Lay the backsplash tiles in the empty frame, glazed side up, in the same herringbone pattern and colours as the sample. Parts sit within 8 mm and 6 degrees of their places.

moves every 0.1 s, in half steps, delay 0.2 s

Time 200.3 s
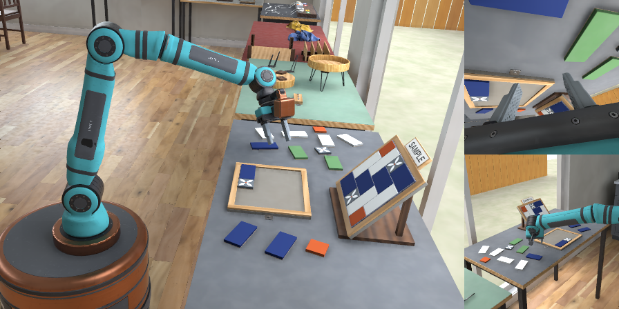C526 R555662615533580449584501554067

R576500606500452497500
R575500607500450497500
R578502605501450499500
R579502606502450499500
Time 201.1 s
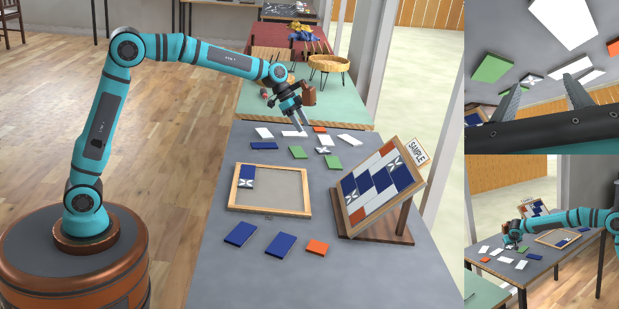C526 R582663652556579475540501592067

R579514611501452497500
R574516604501456498500
R566518593502462498500
R549520568502472498500
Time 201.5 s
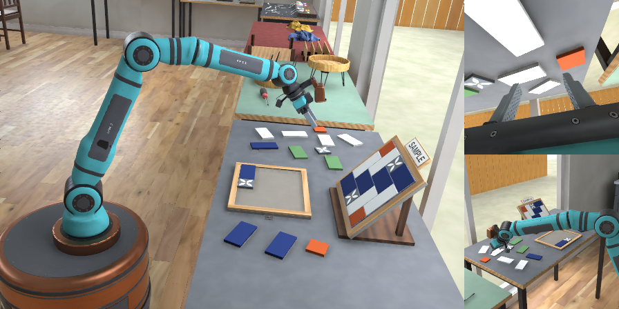C526 R596666671562578492512501599067

R534518545502482498500
R518510522
hold
hold
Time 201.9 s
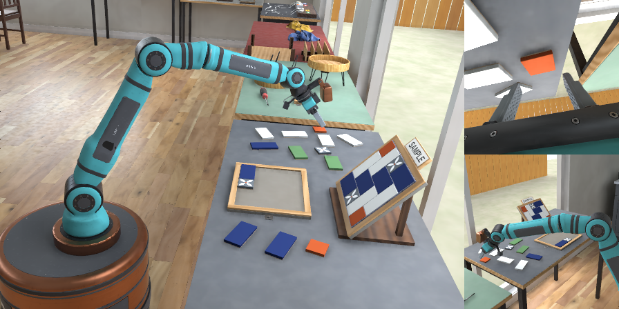C526 R604669683563578502497501600067

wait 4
R496496496
hold
hold
hold
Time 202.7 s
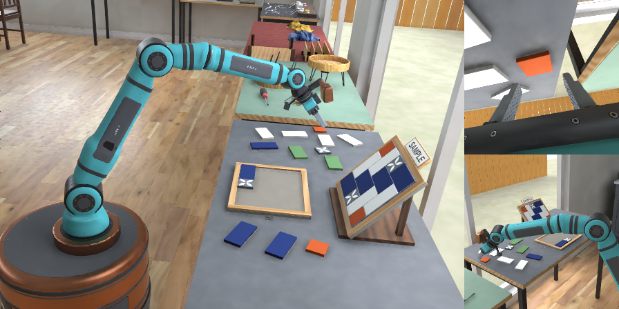C526 R605670684563578502496500600067

R498498498
hold
R498506498
R498518496500496500500
R498528496500494500500
R498528496
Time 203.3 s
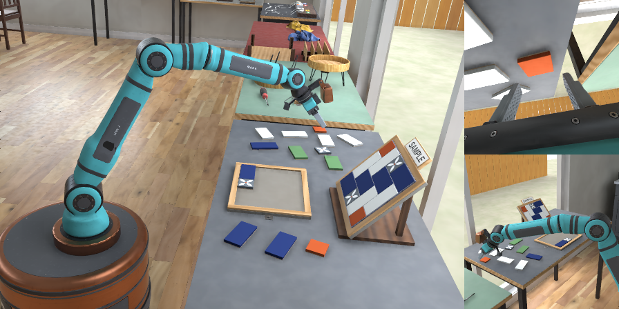C526 R605670684563578502496500600067

R498518498
R498508498
hold
hold
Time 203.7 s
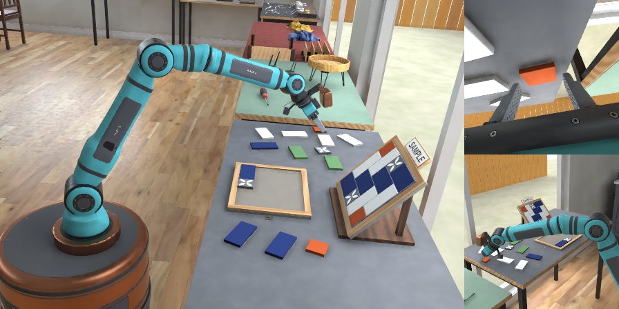C526 R605675683563578504493500600067

R498498498500500500472
hold
hold
hold
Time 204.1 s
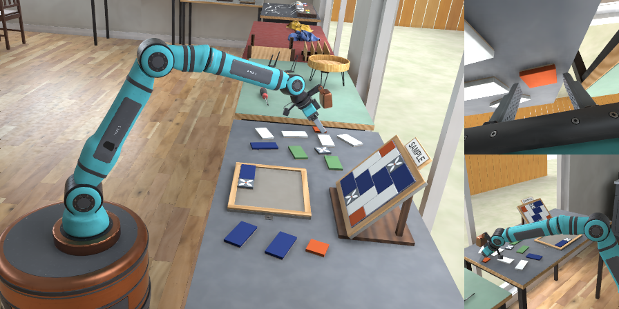C526 R605676683563578504493500600063

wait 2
R496482498
R496468494
R488450473500502500500
R478444446
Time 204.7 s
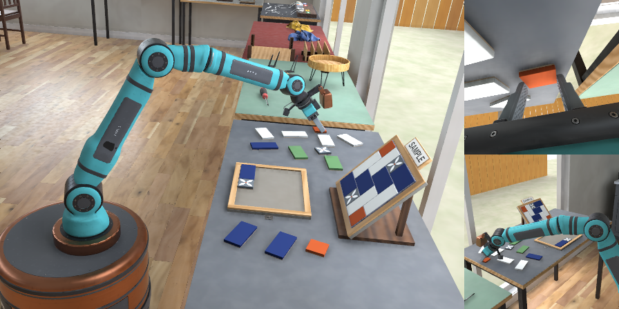C526 R605675683563578504493500600048

R465446416500504498500
R458456393500504500500
R453468379500506500500
R452476374500506500500
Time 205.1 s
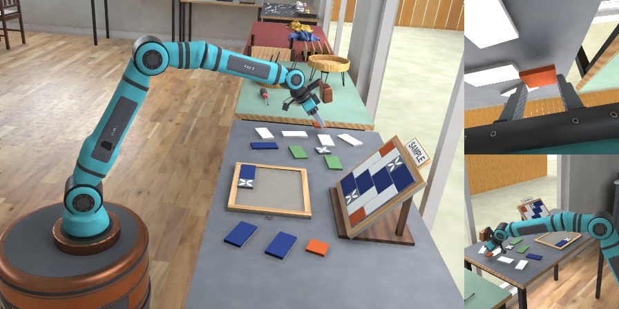C526 R601666673563578503495500600048

R451482374500506500500
R450484374500506500500
R449490373500506500500
R450492371500506500500
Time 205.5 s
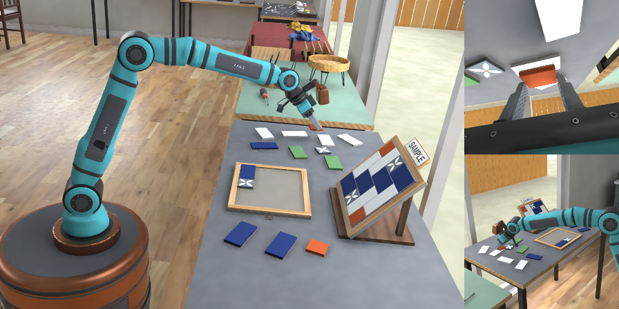C526 R594663655563578502498500600048

R451494372500506500500
R450496372498506500500
R449498372498506500500
R450502373498508500500
